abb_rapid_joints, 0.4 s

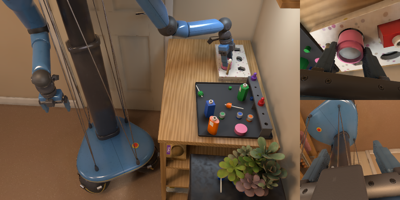R joints 8 -42 128 0 -94 12, 148 -225 920, -14 2 -99, -35 -94 3, 94. L joints 83 23 63 12 -77 -54, 192 729 899, 22 13 -97, -51 86 0, 54. Torso joints 830. Base. Camera 1098 -107 1821, -65 25 -72, 40 91 -5
T_ROB_R: MoveAbsJ [8.1,-42.0,128.1,0.1,-94.1,12.3], vmax, fine, tool0;
T_ROB_R: g_MoveTo 94.0;
T_ROB_L: MoveAbsJ [82.7,22.7,63.3,12.0,-77.0,-54.1], vmax, fine, tool0;
T_ROB_L: g_MoveTo 54.0;
Set_torso [830.1];
Set_base [0.0,0.0,0.0];

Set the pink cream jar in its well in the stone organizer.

T_ROB_R: MoveAbsJ [8.2,-42.0,128.1,0.0,-94.1,12.3], vmax, fine, tool0;
T_ROB_L: MoveAbsJ [82.7,23.6,58.3,12.3,-72.9,-55.0], vmax, fine, tool0;
T_ROB_L: g_MoveTo 47.9;
